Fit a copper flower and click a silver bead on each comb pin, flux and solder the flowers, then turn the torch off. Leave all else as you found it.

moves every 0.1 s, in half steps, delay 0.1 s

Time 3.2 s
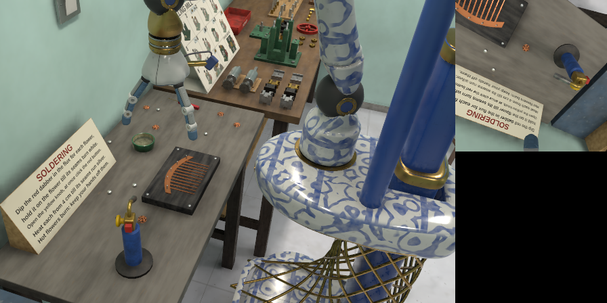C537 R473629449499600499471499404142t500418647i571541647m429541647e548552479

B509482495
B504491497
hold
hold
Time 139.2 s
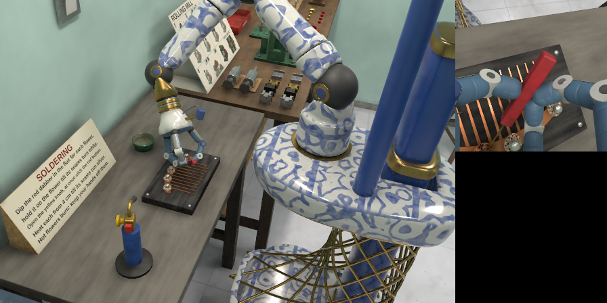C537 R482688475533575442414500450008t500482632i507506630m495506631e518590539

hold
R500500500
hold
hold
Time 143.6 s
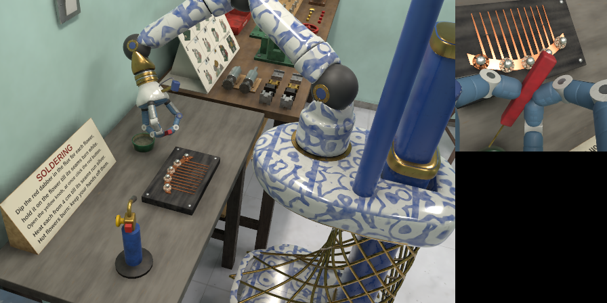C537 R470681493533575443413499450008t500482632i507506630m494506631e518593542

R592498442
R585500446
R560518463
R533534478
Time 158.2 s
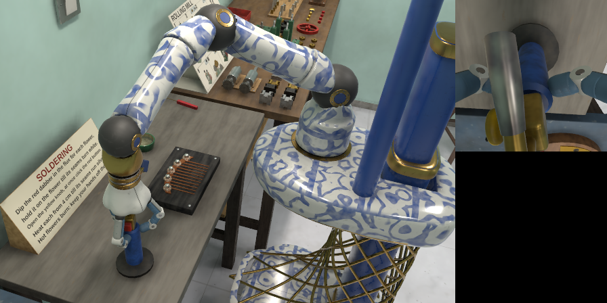C537 R457681410500600500573500432032t500474633i521512632m481511632e497595477

R498484501500536500500t500511494i486492491m515492490
R498492501500544500500t500512493i484491490m517491489
R500494500500546500500t500513493m518490488
R500496500502550499500
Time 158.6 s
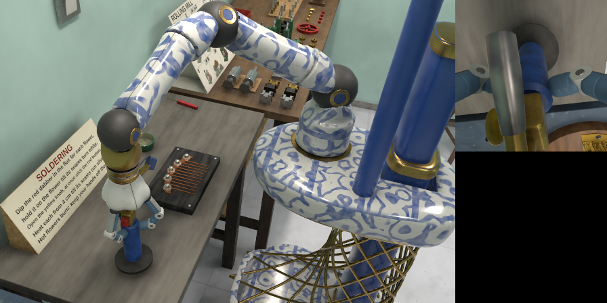C537 R457679410500600499553499415032t500474632i521512632m481511632e498593477

R500496500502552499500i483490489
R501498502501552502500
R501498502501550502500
R500496500500550500500
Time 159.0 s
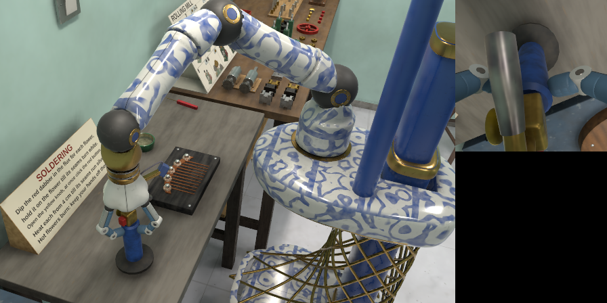C537 R457679410500600500514500401032t500474633i521512632m481511632e500591474

R500496500500552500500e503496497
R501496502500552500500
R500498503500550500500
R500498500500550500500
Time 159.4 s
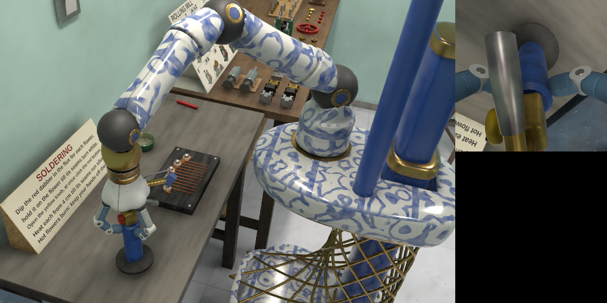C537 R457679410500600500480500402032t500474633i521512632m481511632e501590474

R500498500500550500500
R500496500500552500500
R498496501500552500500
R500496500500550500500
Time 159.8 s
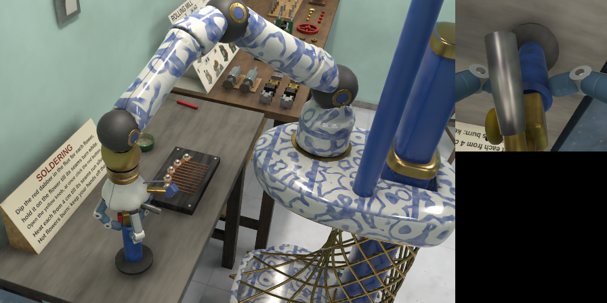C537 R457679410500600499445500417032t500474633i521512632m481511632e502588472

R501498502502550499500
R501498502502550499500
R500496500500552500500
R498496501501552502500
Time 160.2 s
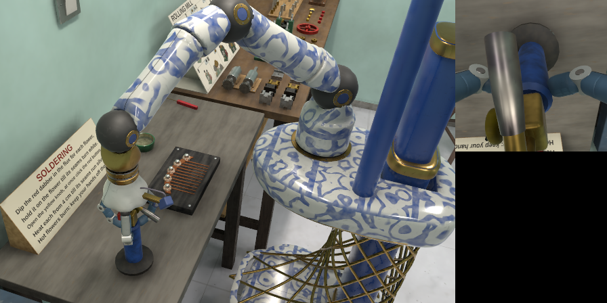C537 R457679410500600500418500443032t500474633i521512632m481511632e504587469

R501498502500550500500
R500498500500550500500
R500496503500552500500t500513492i484491490m518491488
R501496502500550500500e503496495
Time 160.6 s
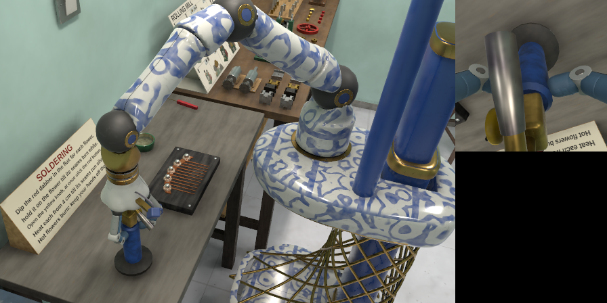C537 R457679410500600500401500483032t500474633i521512632m481511632e506585466

R501498502500550500500
R500498500500550500500
R500496500501552502500
R500496500501552502500
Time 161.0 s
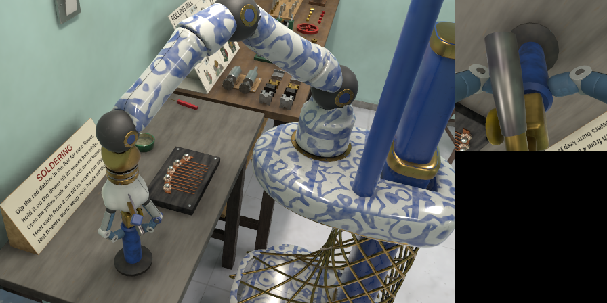C537 R457679410500600500402500521032t500474633i521512632m481511632e507584465

R500498500500550500500
R500498500500548500500
R500498503500546500500
R500500503500544500500
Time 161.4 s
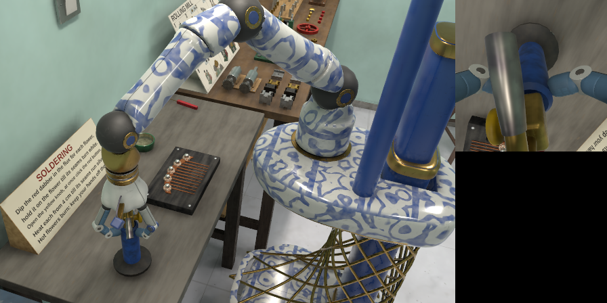C537 R456680410500600500416500554032t500474633i521512632m481511632e509583462

R501504502500538500500
R500512500500524500500
R500518500
R500512500
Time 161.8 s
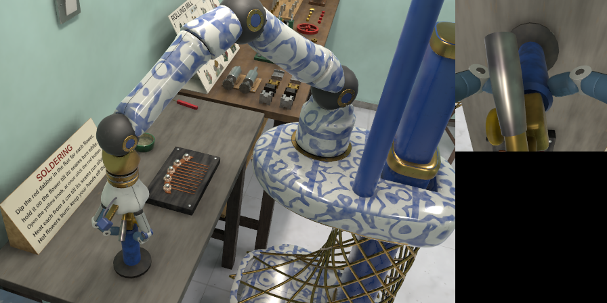C537 R456683410500600500428500569032t500474632i521512632m481511632e509584461

R503502500
hold
hold
R501506502t500510494i487493493m514493491
Rt500503498i495497498m505497497
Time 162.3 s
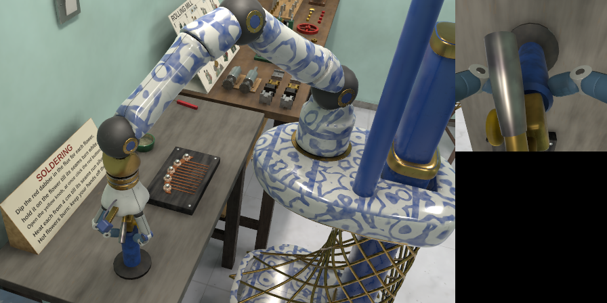C537 R456683410500600499428500569032t500474632i521512632m482511632e509584461

Rt500499500i500500501m500500501
Rt500499500i501501500m499501500
Rt500498500i502501500m498501500
Rt500498500m497501500
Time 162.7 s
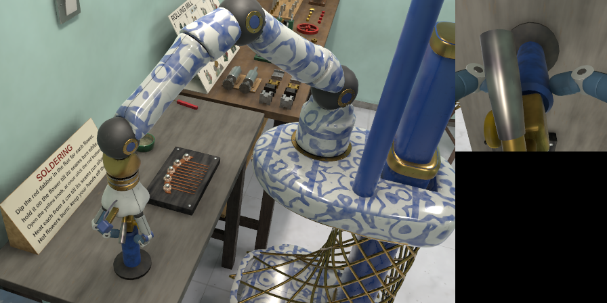C537 R457683410500600500427500569036t500472632i523514632m481512632e509584461

Rt500495500i505502500m493503500
Rt500492505i510505507m488506506
Rt500488511i513507513m485508512
R500498500t500485513i514508512m485509513
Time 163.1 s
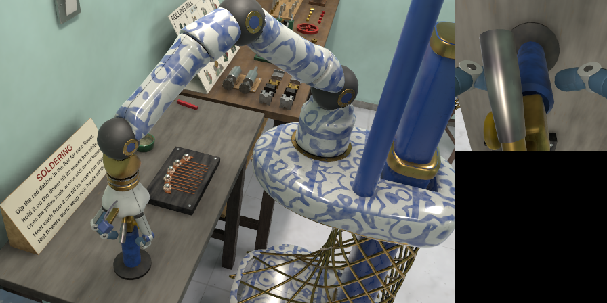C537 R457683410500600500427500569058t500463638i533519640m469518639e509584461

Rt500490509i508505507
hold
hold
hold
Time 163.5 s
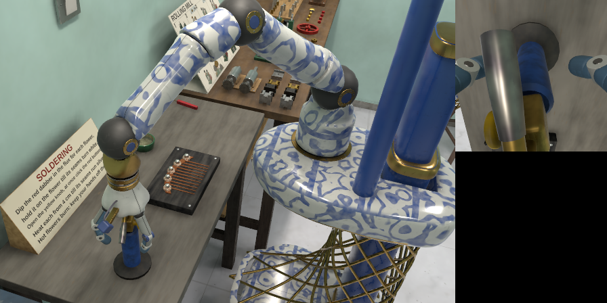C537 R457683410500600500427500569078t500453647i541524647m459524647e509584461

hold
hold
R500496500
R500482500
R500462500
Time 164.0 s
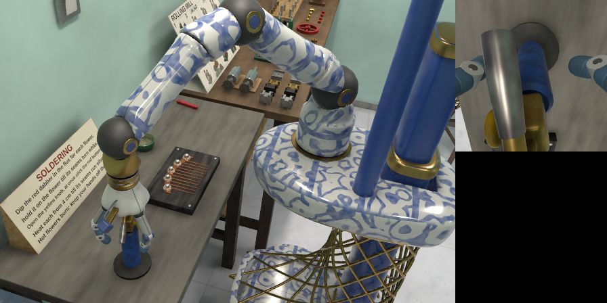C537 R456682410500600499427500569078t500453647i541524647m459524647e509583461

R500448500
R500442500e510482512
R498438501
R500436503
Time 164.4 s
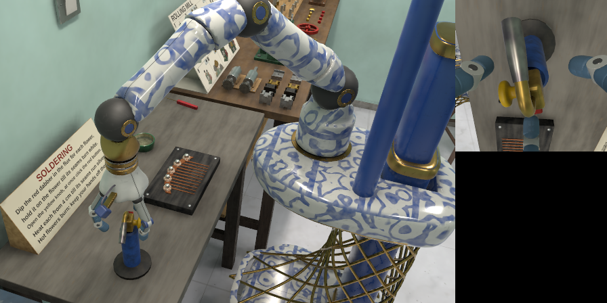C537 R457672410500600499427500569078t500453647i541524647m459524647e511580462

R500436500
R500438500
R500448500
R500460500
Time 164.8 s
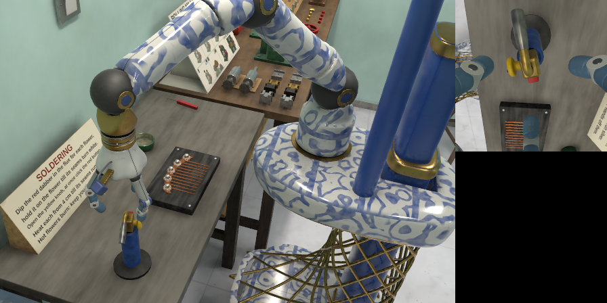C537 R457657410500600499427500569078t500453647i541524647m459524647e515576464

R500478500
hold
hold
hold
B498501500
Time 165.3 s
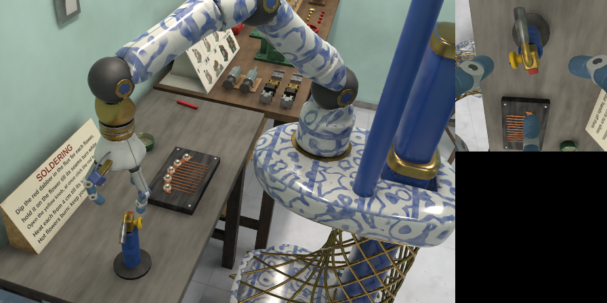C537 R457654410500600499427500569078t500453647i541524647m459524647e515575464

B494504500
B487508500
B481512501
B475516501
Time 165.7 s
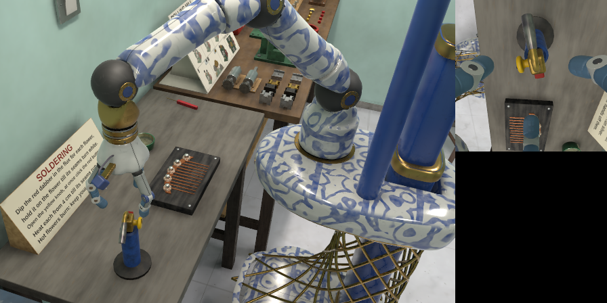C537 R460654406500600499427501569078t500453647i541524647m459524647e519575460

B470519501
B466522501
B463523501
B462524501
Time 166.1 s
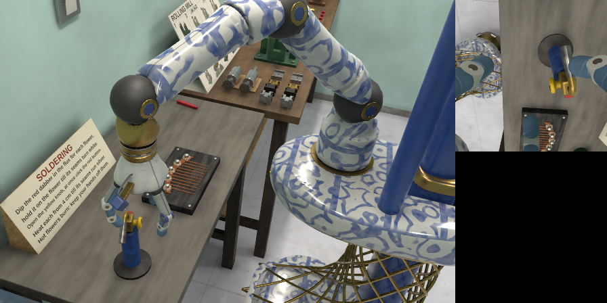C537 R471654393500600499427500568078t500453647i541524647m459524647e530575447

B462524501
B464523501
B467521501
B471519501
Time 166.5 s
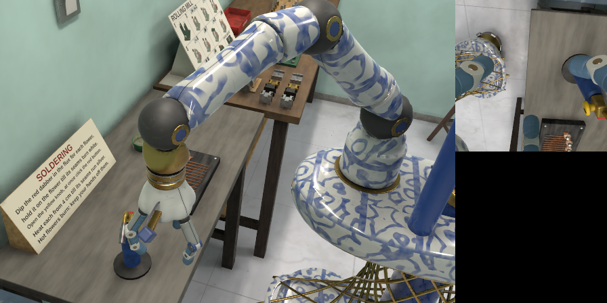C537 R484654379500600500427500568078t500453647i541524647m459524647e542575433

B475516500
B480512500
B487508500
hold
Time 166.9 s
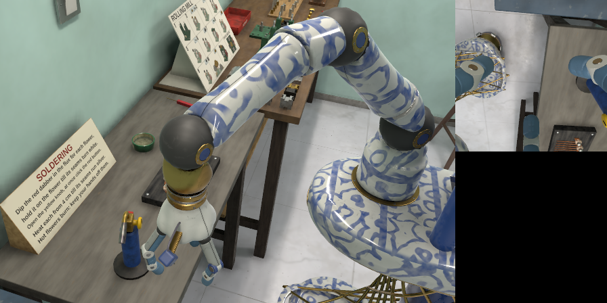C537 R491654371500600500427500568078t500453647i541524647m459524647e549575425

hold
hold
hold
hold
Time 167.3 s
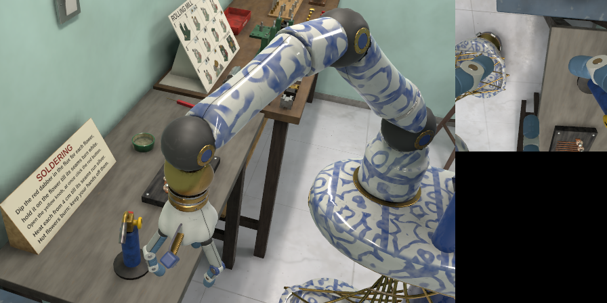C537 R490654371500600499427500568078t500453647i541524647m459524647e549575425

hold
hold
R499506514489506509500t500505497i496498498m504498498
R494514531477512516500t500509493i491495492m509495492
R494518546466520525500t500512489i490494489m510494489
